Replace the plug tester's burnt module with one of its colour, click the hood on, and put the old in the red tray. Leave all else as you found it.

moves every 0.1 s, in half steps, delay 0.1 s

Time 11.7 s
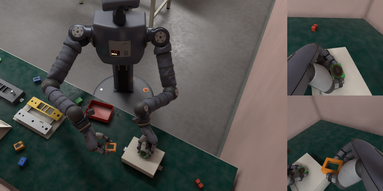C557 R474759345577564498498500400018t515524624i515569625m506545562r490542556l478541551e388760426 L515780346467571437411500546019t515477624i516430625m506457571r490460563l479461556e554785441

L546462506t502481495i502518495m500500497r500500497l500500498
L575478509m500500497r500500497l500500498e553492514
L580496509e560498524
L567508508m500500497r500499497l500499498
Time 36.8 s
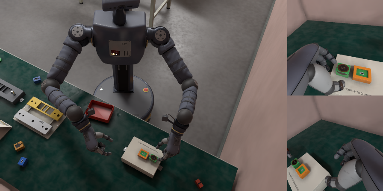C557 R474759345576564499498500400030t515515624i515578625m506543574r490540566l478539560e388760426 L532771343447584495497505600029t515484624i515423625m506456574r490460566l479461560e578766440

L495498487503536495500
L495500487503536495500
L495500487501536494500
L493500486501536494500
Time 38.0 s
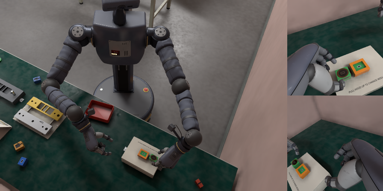C557 R474759345576565499498500400030t515515624i515578625m506543574r490540566l478539560e388760426 L530771337459588523550500586029t515484624i515423625m506456574r490460566l479461560e560745423

hold
L494512504t500495500i500504500
L488526507i500505500
L487530509t500495500i500505500
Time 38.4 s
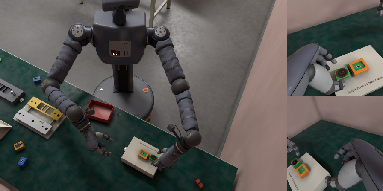C557 R474759345576564499498500400030t515515624i515578625m506543574r490540566l478539560e388760426 L528774338460588524550500586024t515480625i515426625m506456574r490460566l479461560e560747423

L489524508t500495500i500505500
L494514504t500496500i500505500
Lt500496500i500505500
Lt500495500i500505500
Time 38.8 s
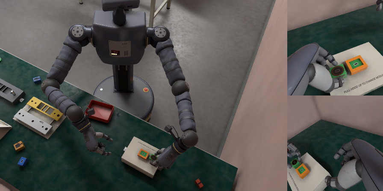C557 R474759345576564499498500400030t515515624i515578625m506543574r490540566l478539560e388760426 L527777339459588523550500587017t515476625i515432626m506456574r490460566l479461560e561751424

Lt500495500i500505500
Lt500499500i500501500
Lt501493498i501508498m500500499r500500499l500500499
Lt501486496i502514495m500500497r500500497l500500497
L499498502t502481494i503519493
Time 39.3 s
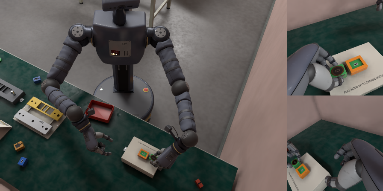C557 R474759345576564499498500400030t515515624i515578625m506543574r490540566l478539560e388760426 L527777339459588523550500586013t515473624i515434626m506456574r490460566l479461559e561751424

L496480503m500500497r500500497l501500497
L492464507t502481494m500500497r500500497l501499497
L474458523500498500500i502518495m500500497
L453468544m500500497r500500497l500500498e530532521
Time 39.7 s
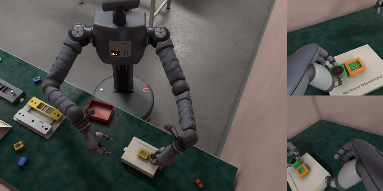C557 R474759345576564499498500400030t515515624i515578625m506543574r490540566l478539560e388760426 L525772340459588523550500587012t515472624i516435625m507456570r490460561l479460555e562751425

L433484561500496500500i502518494m500500497r500499497l500500498
L422494571500494500500
L416500575500492500500t501482495m500500497r500499498l500499498
L415502577501492503500
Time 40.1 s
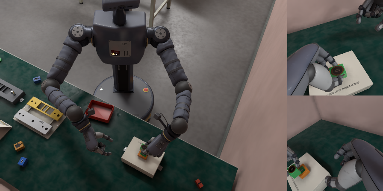C557 R474759345576564499498500400030t515515624i515578625m506543574r490540566l478539560e388760426 L511769353459589521546500589012t515472624i515435625m507456566r490459558l479460553e568762431

L415506577501494503500m500500497r500499498
L416510575500494500500
L416512575500494500500m500499499l500499499
L416512575502494501500r499499499
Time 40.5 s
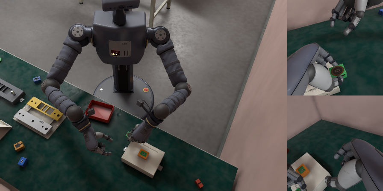C557 R474759345576564499498500400030t515515624i515578625m506543574r490540566l478539560e388760426 L493771369458589519542500591012t515472624i515435625m507456563r490458557l479459552e567770435

L416512575502492501500
L416512575500492500500
L416512575500494500500
L416514575502494501500
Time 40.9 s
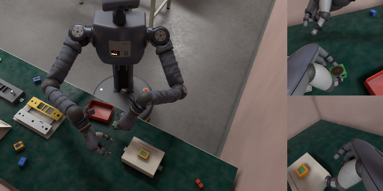C557 R474759345576564499498500400030t515515624i515578625m506543574r490540566l478539560e388760426 L474774384457589517536500593012t515472624i515435625m507455563r490458556l478459551e561776436

L417512576502494501500
L418512574500494500500
L423512570500494500500
L428512563500494500500
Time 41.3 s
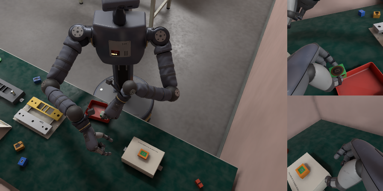C557 R474759345576564499498500400030t515515624i515578625m506543574r490540566l478539560e388760426 L457776400456588515532500595012t515472624i515435625m507455563r490458556l478459551e549780435

L439510555
L450506545
L472502527
L491500509
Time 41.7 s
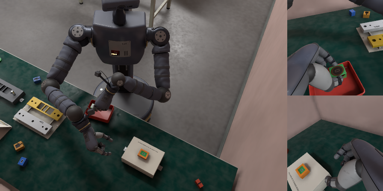C557 R474759345576564499498500400030t515515624i515578625m506543574r490540566l478539560e388760426 L444778411455588514530500595012t515472624i515435625m507455563r490458556l478459551e539782435

hold
hold
L502520501
L502538501500498500500e515514514
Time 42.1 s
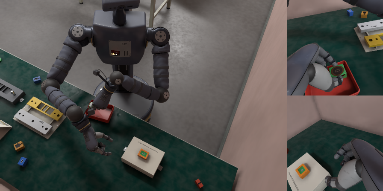C557 R474759345576564499498500400030t515515624i515578625m506543574r490540566l478539560e388760426 L444779411455588514530500595012t515472624i515435625m507455563r490458556l478459551e540783436

L502550501
L500548500
L500540500
L500528500
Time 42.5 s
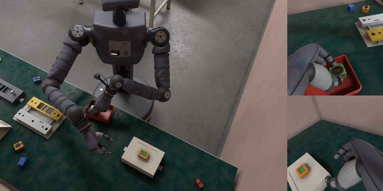C557 R474759345576564499498500400030t515515624i515578625m506543574r490540566l478539560e388760426 L444789411455588514529500596012t515472624i515435625m507455563r490458556l478459551e543787440

L502516501
hold
L500502500
hold
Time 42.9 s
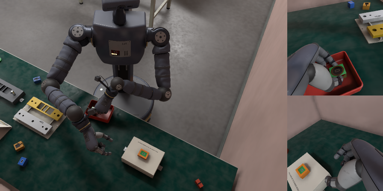C557 R474759345576564499498500400030t515515624i515578625m506543574r490540566l478539560e388760426 L444791411455588513529500596013t515473624i515435625m507455563r490457556l478459551e544788440

Lt501486496i502514496r500499500
Lt501495499i501505499r500499500
L500504500t500501500i500499500r500501500
L500502500t500502500i500498500r500501500
Lt500503500i500497500
Lt500504500i500496500
Lt500504500i500495500m500501505r500500503l500500503
